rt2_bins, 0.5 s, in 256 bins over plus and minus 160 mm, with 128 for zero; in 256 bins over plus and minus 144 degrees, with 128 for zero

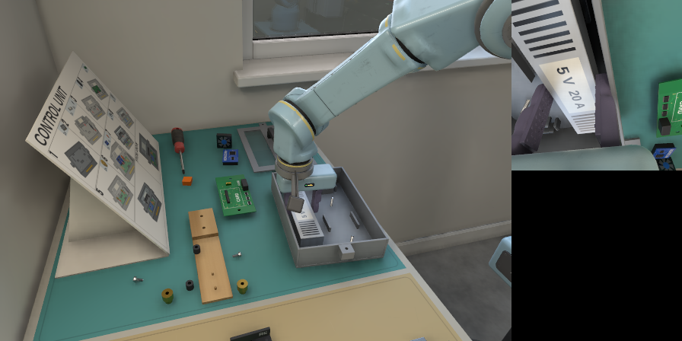R 535 -269 42, 0 0 -100, 100 -10 0, 43. Base. Camera 739 226 495, -21 -80 -57, -97 25 1

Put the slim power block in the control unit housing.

0 127 128 127 127 128 128 48 128 128 128
